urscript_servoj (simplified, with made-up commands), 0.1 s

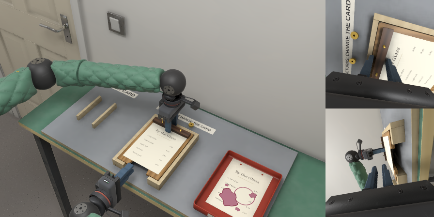R joints 91 48 -112 141 -19 -74 13, 657 -70 94, 94 34 -4, -4 -1 -100, 13. L joints 85 22 -79 79 84 -98 166, 900 22 65, 0 0 -100, -94 -35 0, 34. Torso joints 574. Base. Camera 331 -679 1026, 43 57 -69, 80 -60 0
right: servoj([1.5798, 0.8449, -1.9501, 2.4616, -0.3276, -1.2995, 0.2333])
right: rq_move(224)
left: servoj([1.4916, 0.3880, -1.3710, 1.3846, 1.4601, -1.7186, 2.9058])
left: rq_move(177)
set_torso([0.574])
set_base([0.000, 0.000, 0.0000])

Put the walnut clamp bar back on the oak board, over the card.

left: servoj([1.4930, 0.3883, -1.3701, 1.3853, 1.4611, -1.7203, 2.9061])
set_base([0.000, 0.000, -0.0001])
